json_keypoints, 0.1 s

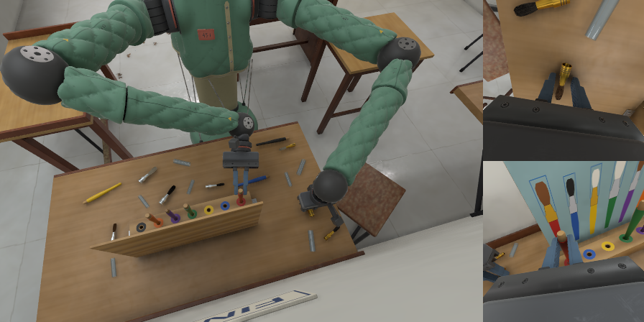R 800 -68 133, 92 -25 -31, -26 -97 0, 16. L 878 161 17, 0 0 -100, -6 -100 0, 30. Base. Camera 1032 -122 807, -44 11 -89, 25 97 0
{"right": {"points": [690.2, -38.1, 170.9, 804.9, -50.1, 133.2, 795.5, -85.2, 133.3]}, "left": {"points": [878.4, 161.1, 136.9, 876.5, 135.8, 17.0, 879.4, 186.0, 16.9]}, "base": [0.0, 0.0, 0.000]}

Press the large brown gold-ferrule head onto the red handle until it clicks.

{"right": {"points": [690.1, -38.0, 163.7, 802.8, -57.9, 126.1, 797.6, -77.2, 126.2]}, "left": {"points": [877.6, 161.5, 132.6, 875.9, 136.1, 12.7, 878.9, 186.3, 12.5]}, "base": [0.1, 0.0, 0.000]}
